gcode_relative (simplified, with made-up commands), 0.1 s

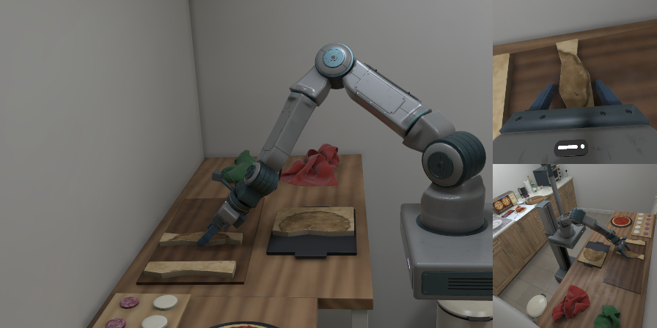R 677 -38 32, 70 -6 -71, -8 -100 0, 81. Base. Camera 299 1422 707, 17 -94 -31, -99 -15 -7

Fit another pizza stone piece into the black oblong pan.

G91 G1 X0.5 Y0.3 Z-1.0 A-0.2 B-0.4 C0.0 S80.7
